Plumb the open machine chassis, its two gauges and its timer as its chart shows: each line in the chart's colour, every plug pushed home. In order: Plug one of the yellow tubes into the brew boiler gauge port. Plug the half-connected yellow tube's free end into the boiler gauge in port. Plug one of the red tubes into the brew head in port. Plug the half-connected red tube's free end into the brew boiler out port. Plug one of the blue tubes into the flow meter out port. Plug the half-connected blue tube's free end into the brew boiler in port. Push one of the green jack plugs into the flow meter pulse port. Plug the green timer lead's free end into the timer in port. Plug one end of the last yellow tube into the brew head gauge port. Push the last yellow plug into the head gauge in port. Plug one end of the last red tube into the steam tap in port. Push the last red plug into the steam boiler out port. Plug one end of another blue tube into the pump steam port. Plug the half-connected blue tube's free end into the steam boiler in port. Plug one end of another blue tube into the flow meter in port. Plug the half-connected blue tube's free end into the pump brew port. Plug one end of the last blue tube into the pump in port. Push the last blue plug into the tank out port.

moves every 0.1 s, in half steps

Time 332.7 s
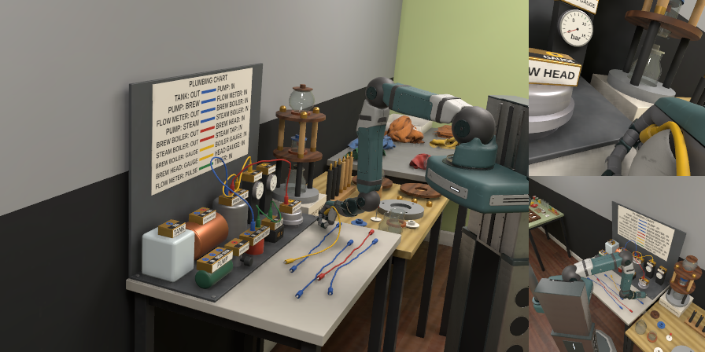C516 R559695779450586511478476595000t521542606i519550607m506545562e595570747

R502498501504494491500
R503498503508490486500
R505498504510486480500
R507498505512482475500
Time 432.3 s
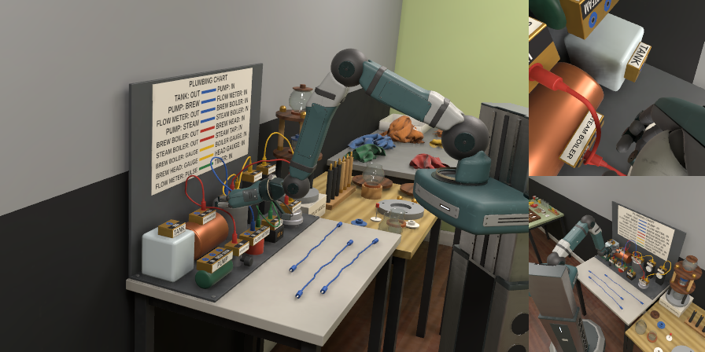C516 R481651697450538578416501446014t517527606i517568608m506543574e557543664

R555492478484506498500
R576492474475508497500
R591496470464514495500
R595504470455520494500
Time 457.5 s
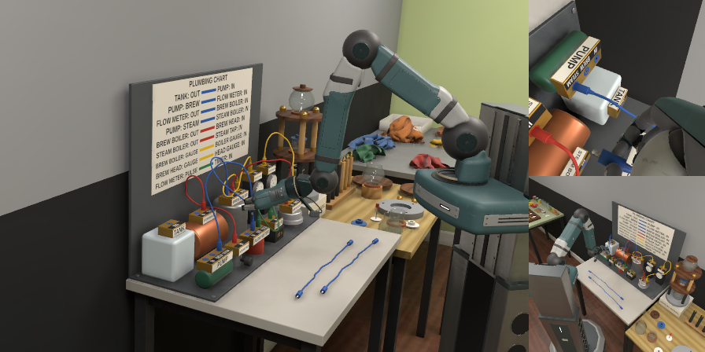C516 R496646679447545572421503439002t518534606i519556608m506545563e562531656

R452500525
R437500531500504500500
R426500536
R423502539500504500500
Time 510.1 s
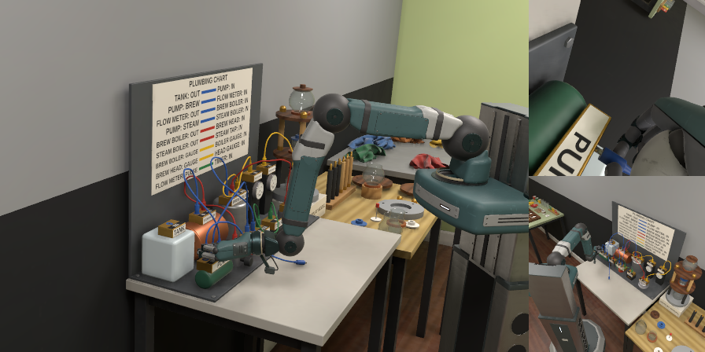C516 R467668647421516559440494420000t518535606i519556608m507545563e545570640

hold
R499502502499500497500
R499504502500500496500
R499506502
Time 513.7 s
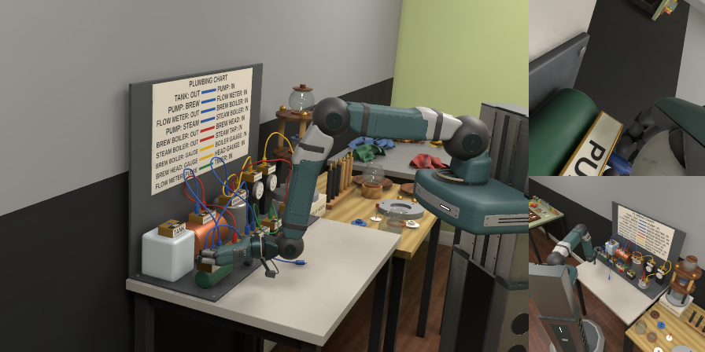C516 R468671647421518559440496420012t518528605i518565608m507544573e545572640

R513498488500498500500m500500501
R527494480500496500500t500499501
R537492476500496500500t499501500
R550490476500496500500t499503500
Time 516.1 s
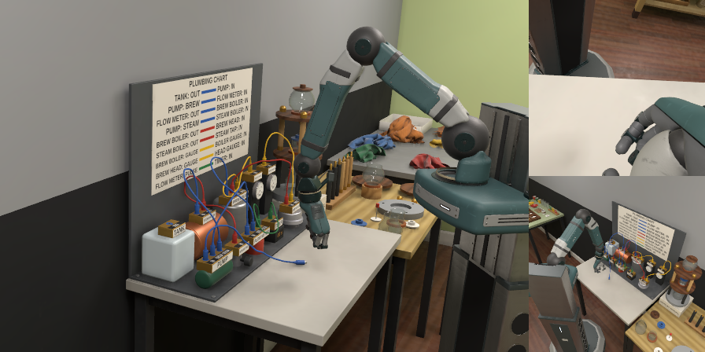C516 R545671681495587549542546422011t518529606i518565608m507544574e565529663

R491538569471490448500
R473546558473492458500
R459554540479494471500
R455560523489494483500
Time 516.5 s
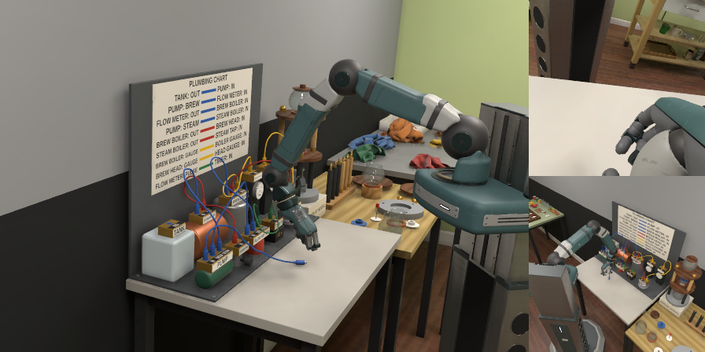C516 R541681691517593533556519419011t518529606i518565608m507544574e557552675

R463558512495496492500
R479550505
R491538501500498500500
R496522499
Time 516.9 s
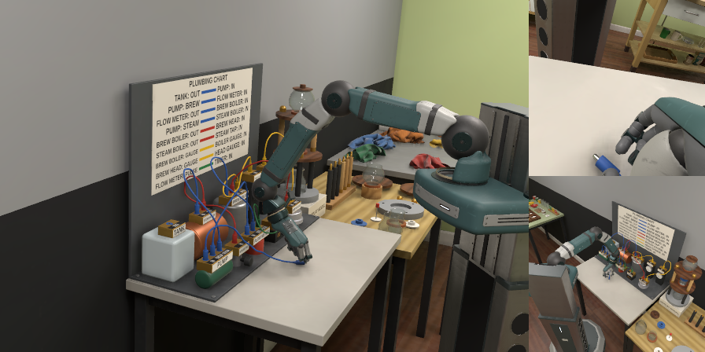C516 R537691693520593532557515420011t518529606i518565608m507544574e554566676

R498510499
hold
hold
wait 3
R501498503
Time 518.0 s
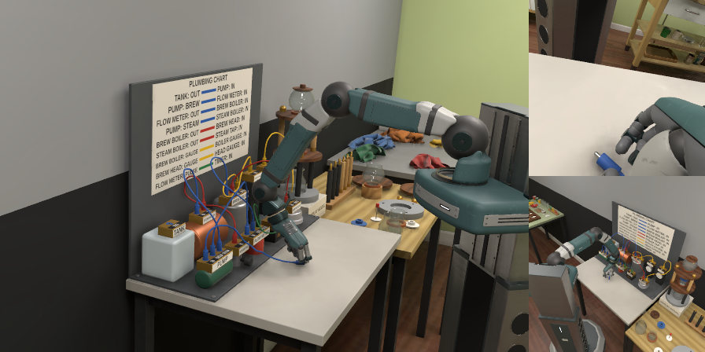C516 R537692693519593532557516420011t518529606i518565608m507544574e553567676

R503516499497496501500
R503520499
R500518500
R500516500
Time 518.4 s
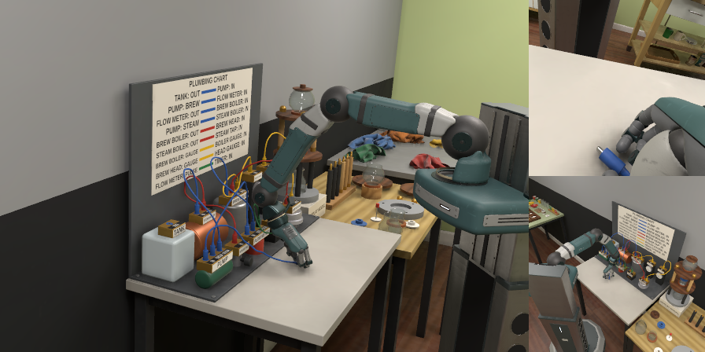C516 R537695693518593531559515421014t517527606i518567608m507544574e553570676

R500514500
R500508500
hold
hold
Rt500505500i500496501
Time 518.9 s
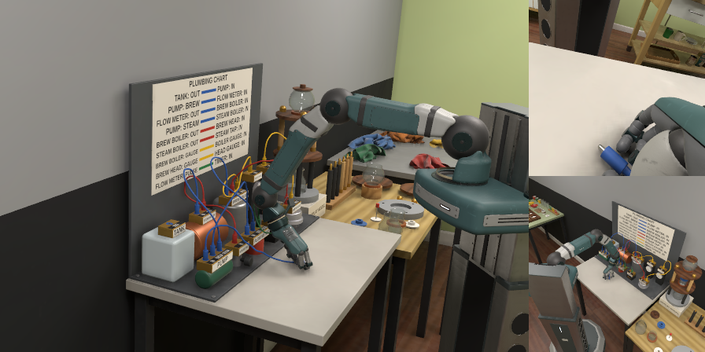C516 R537696693518593531559515420013t517527606i518567607m507544574e553571676

hold
Ri500496501
Rt500502500i500496501
Ri500496501
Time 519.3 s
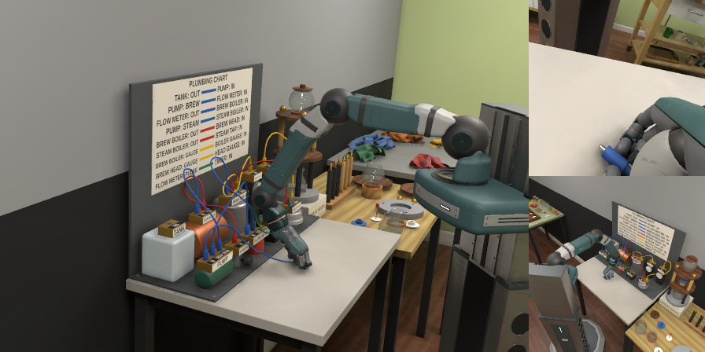C516 R537697693518593531559515420006t518532607i518561607m507544574e553571676

Rt500498500i500496501
Ri500499500
Rt500502498i500499499m500500499
Rt501505498i501497498m500500497
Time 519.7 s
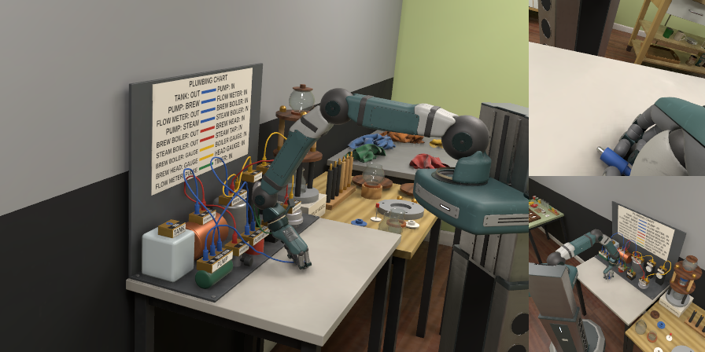C516 R537697693518593531559515420005t517532606i518559607m507544573e553571676

Rt501506498i501495498
Rm500500497
Rt500504499m500500497
Rt500505498i500495498m500500497
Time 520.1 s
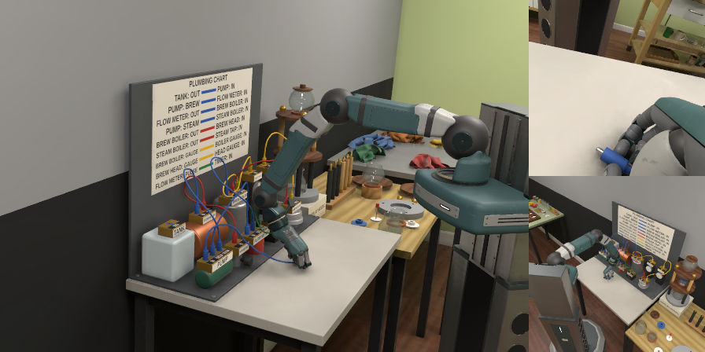C516 R537697693518593531559515420003t518533606i519558607m507544569e553571676

Rm500500497
Ri501495498m500500497
hold
R503494499t501509496i502490495m500500497
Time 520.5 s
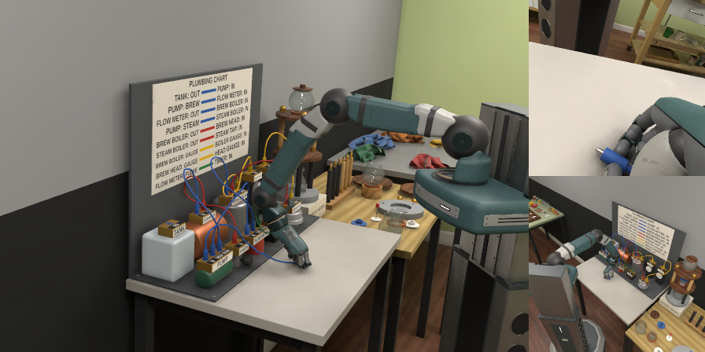C516 R537697693518593531559515421002t517534606i519558607m507544566e553571676

R508480495501500503500t502516492i503484491m500501498
R511462489504502506500t502517491i503483490m500501498
R511450483509504510500t502513494i502487493m500501498
R507444475516508519500t502508497i501491495m500501498
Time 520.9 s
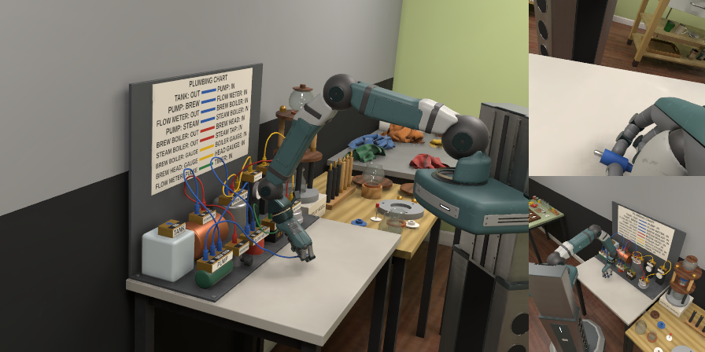C516 R539689690513593535556522420002t517535606i521557608m507545563e554561675

R505442465523514528500i500492495
R500440460528518539500
R497438456528520545500
R496436455524522550500
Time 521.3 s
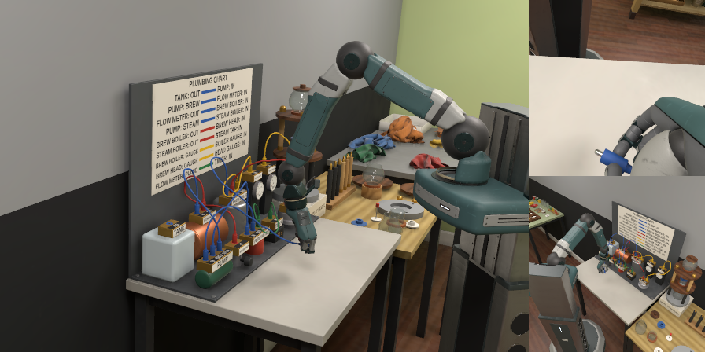C516 R537676682493585552535551422002t517534606i518557608m507546562e560539666

R491438456521524553500
R485440456516524553500
R475442452511522556500
R465446450506520556500
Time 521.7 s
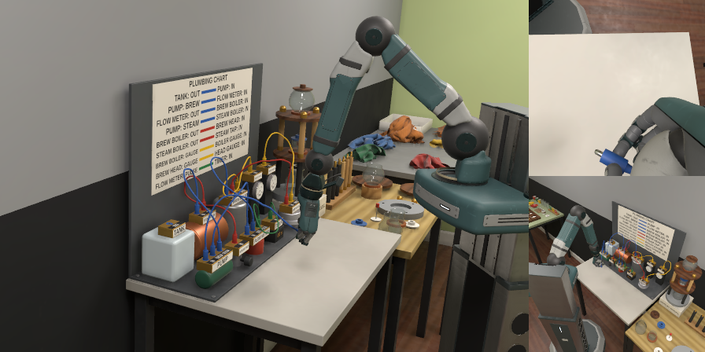C516 R533663673472572564499566425002t517534606i518557608m507546562e569523656

R455448449500520556500t502510495i502490494
R445450447495518558500t503512494i503488492
R440452445491516558500t503514493i503486491
R433454446487514557500t503516491i504484489
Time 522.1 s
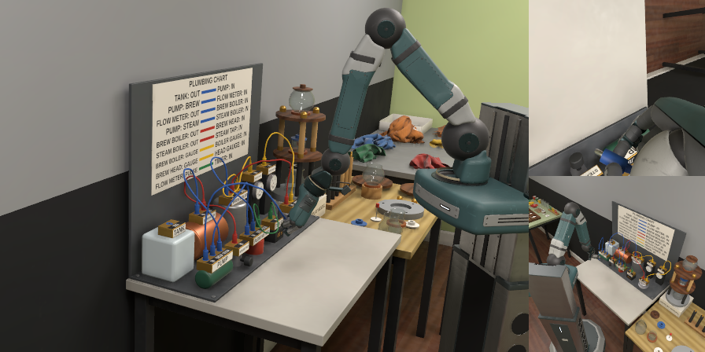C516 R521652663454560566464555425002t518535606i518557607m507546562e574517648

R424456446483512556500t503518490i504483488
R422460447479510554500i504482487
R426462448477508553500t503518490
R434466454478506547500
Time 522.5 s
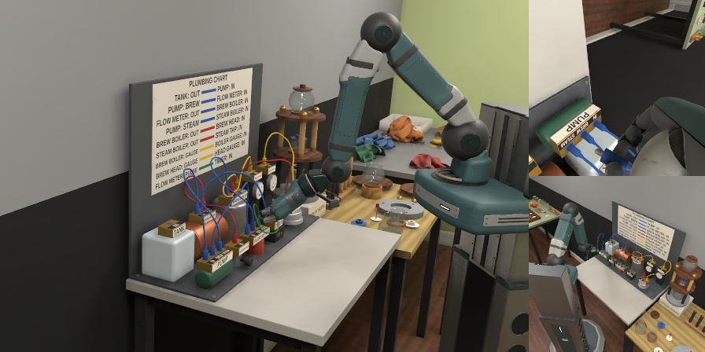C516 R505643653439549562442525423002t518535605i519557607m507546562e570520643

R444472462479504539500
R458480471484502530500
R471486480490502522500
R485494488494500510500t503517491i504483488
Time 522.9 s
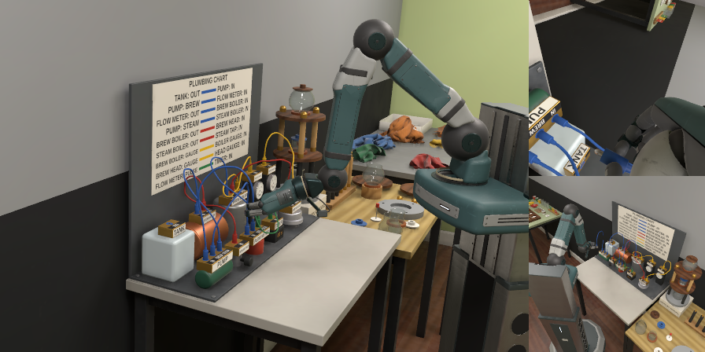C516 R497639648431543558437505422002t518535605i519557607m507546562e566524641

R494498493t502513494i503487491
R499500497499500502500t502508497i502490494m500500499
Rt502507498i502492495
R500500500
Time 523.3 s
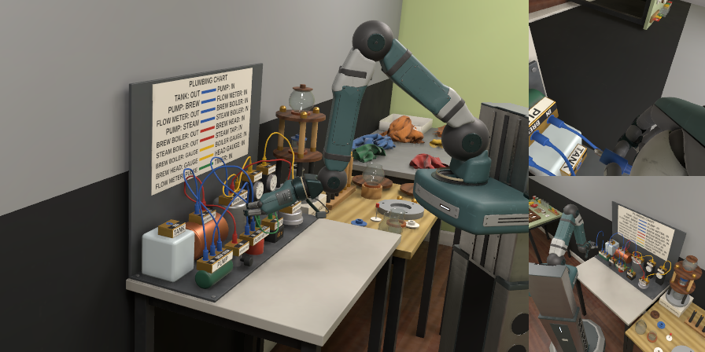C516 R497639647430542558437504422003t518534606i519557607m507546561e566525640

Rt501508497m500500501
hold
hold
R486498508
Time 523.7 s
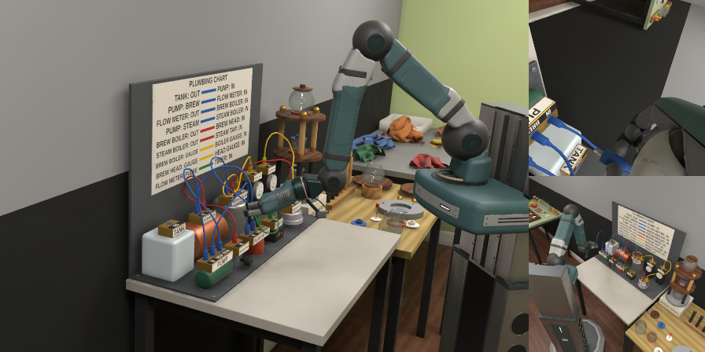C516 R496639647431542558437504422003t518534606i519557608m507546562e566525640

R471494519501504498500
R453490529501506496500
R442486535503506497500
R436486540504506495500
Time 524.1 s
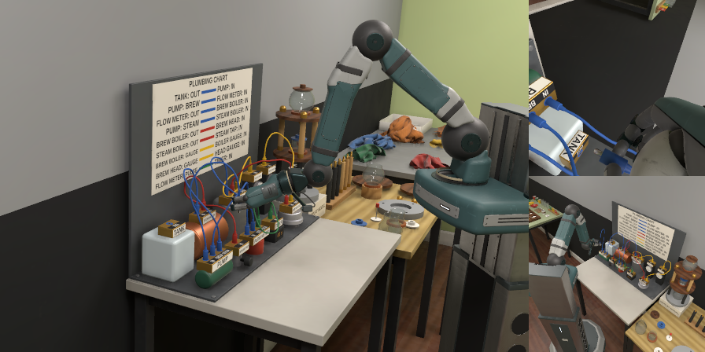C516 R486637654434543561435507425003t518534606i519557608m507546562e566525643

R433486541502506494500t502510495i502489493
R432488538501506496500t502512494i502488492
R431490529501504496500t502514493i500486490
R429498512t503516492i499484489
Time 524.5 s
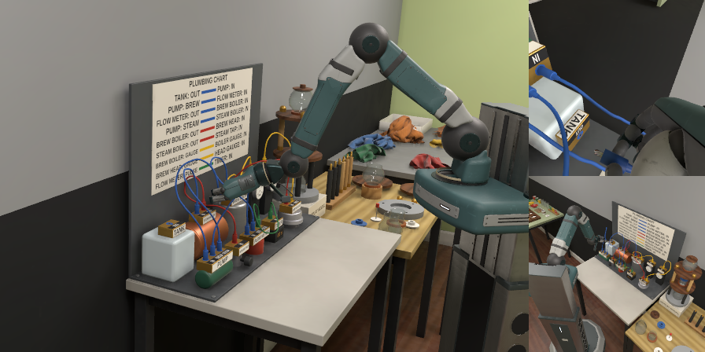C516 R472634661437544564432510427002t517535606i519557607m507546562e564526646

R429506496501498498500t504518491i503483488
R430512486500496500500t504519490i503482487
R431518484
R432526487
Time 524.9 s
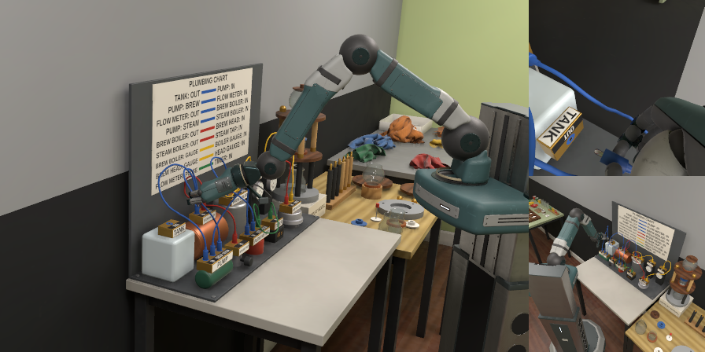C516 R458638659436544563434510426002t517535606i519557607m507546562e559534645

R434530492500498500500
R439532502
R444530511
R453528516500502500500
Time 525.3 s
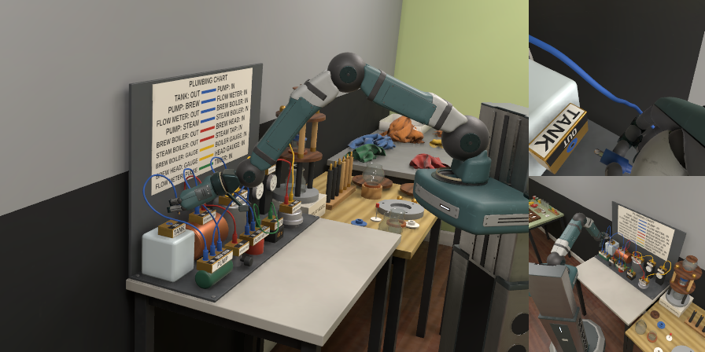C516 R445644661436544563434511426002t517535606i519557607m507546562e553545646

R461524517500502500500
R473522513
R486520508t504515493i503485490
R497512503499500502500t503511495i502489492m500500499
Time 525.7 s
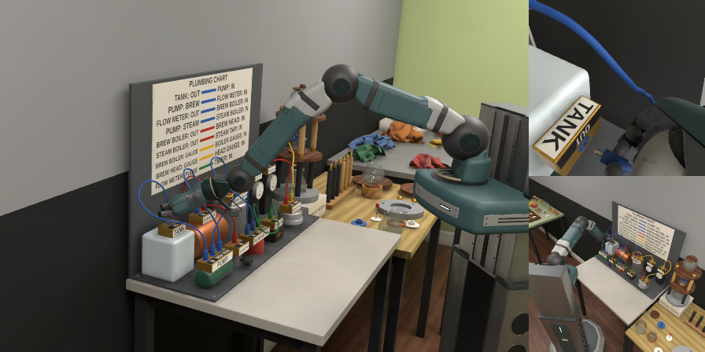C516 R440649663437544564433511427002t518535606i519557607m507546562e550552647

R500504500t503507497i502492495
hold
Ri500491494
R500500500
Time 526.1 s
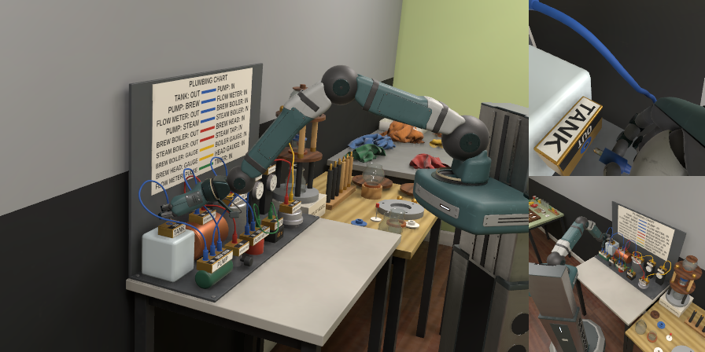C516 R440649663437544564433510427003t519534606i519557607m507546561e549553647

hold
hold
Rt501508497i502492495m500499501
Rt501509496i502491494
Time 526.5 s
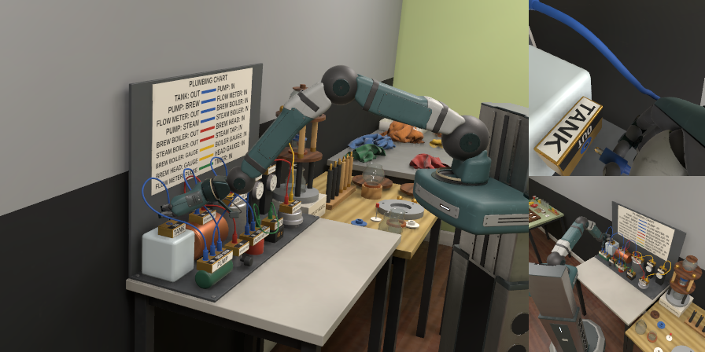C516 R440649663437544564433510427002t519534606i519557607m507545562e549553647

R500502500500500504500t501511495i502489493
R502504501500500511500t501512495
R502506501502500516500t502513494i503487492
R502508501504500519500
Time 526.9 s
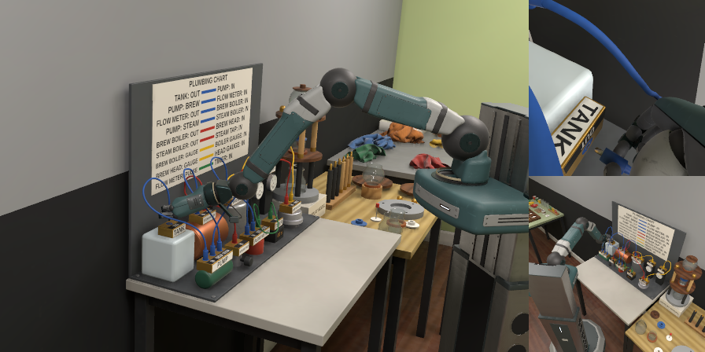C516 R440649663434538564432505427002t519534606i519557607m507545562e549555647

R502508501502500518500
R502504501499500513500t501514493i503488493
R500502500500500506500
hold
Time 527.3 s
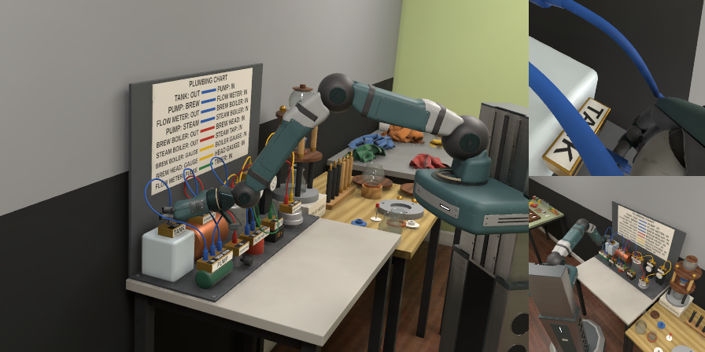C516 R440650663431533565432500427001t518535606i518557607m507545562e548558647

R500500500
hold
hold
R500502500501500498500
R500504500500500494500
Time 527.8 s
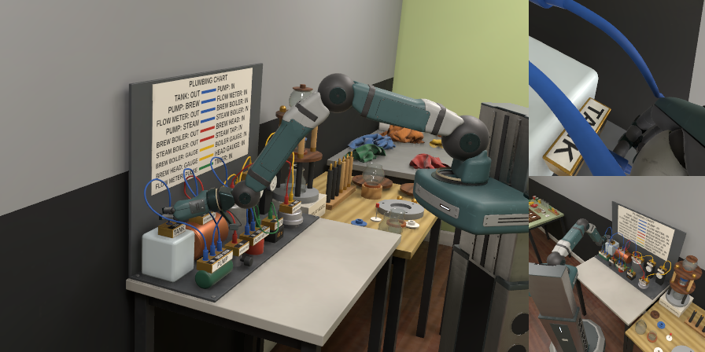C516 R440650663431533565432501427001t518535606i519557607m507545562e548558647

R500506500
R500508500
R502512501
R503514503
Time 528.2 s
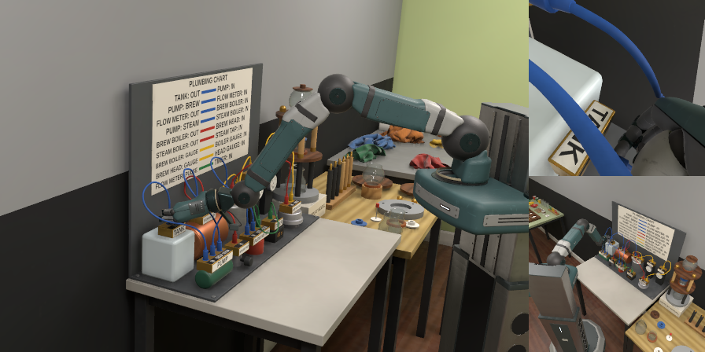C516 R441652663432534565432502427001t517535606i519557607m507545562e548559647

R505518504t502516491i503485491
R505522504t503519490i504483489
R504528506t504521488i504480487
R506530507t505523486i505478484
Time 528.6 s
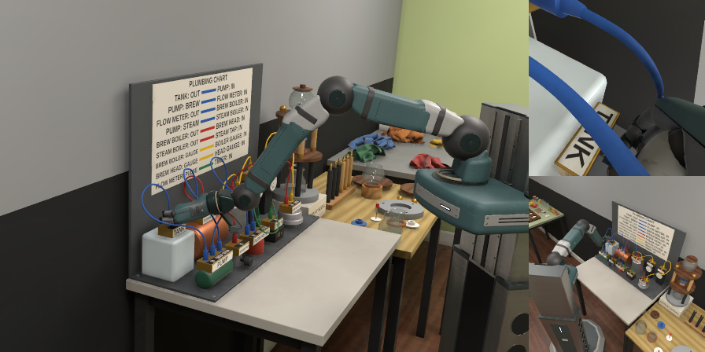C516 R441653664432534565432501427000t516536605i518558608m507545562e547560648

R508534507t506525484i506476482
R508538507501500496500t506525482i506475480
R508536507
R506528507t506524483
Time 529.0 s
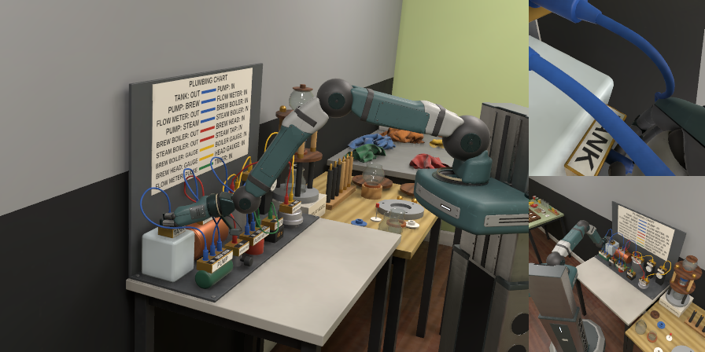C516 R441654664432533565431501427000t515538605i518559608m507545562e547562648

hold
hold
R503518503
R500508500
R498500499
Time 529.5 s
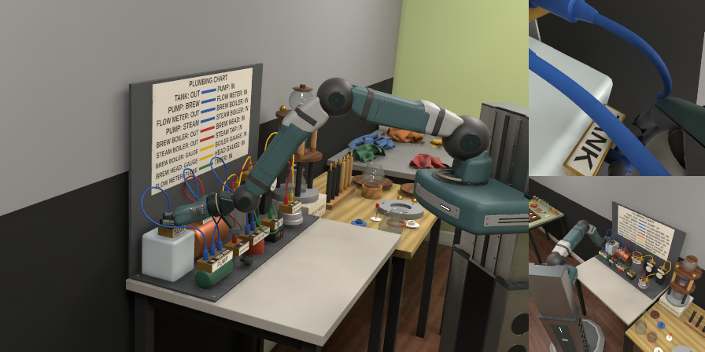C516 R441654664432534565431502427000t516537605i518559608m507545562e547561648

R497494497
R497494497
hold
R498496499500500500500
hold
Rt503520487i504479486
